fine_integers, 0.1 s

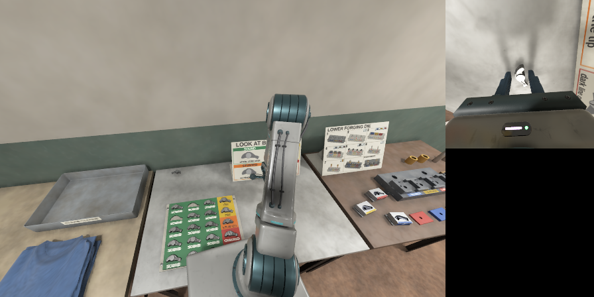R 383 -231 18, -8 -17 -98, 92 -40 -1, 36. Base. Camera 5 131 787, 71 -18 -68, -24 -97 0
38318,-23144,1811,25380,16660,-2416,3635,0,0,0

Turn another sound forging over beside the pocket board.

38348,-23171,1852,24473,16055,-4312,3635,-7,1,2
